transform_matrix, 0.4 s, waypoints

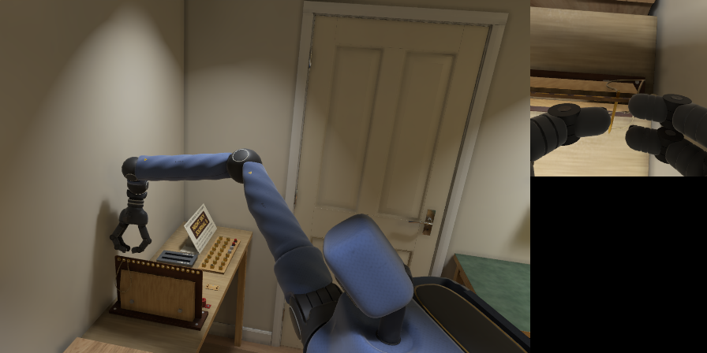R 563 -931 256, 14 29 -95, 91 -42 1, 13, tips 0 -18 159, 15 17 160, -15 17 160. Base. Camera 442 474 1073, -26 -91 -33, -97 25 7
matrix: 0.394 0.909 0.137 0.563 0.862 -0.417 0.287 -0.931 0.318 0.005 -0.948 0.256; gripper: 0.013; thumb: 0.000 -0.018 0.159; index: 0.015 0.017 0.160; middle: -0.015 0.017 0.160
base: 0.000 0.000 0.000

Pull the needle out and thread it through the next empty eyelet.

matrix: 0.335 0.909 0.248 0.560 0.740 -0.417 0.529 -0.941 0.584 0.007 -0.812 0.233
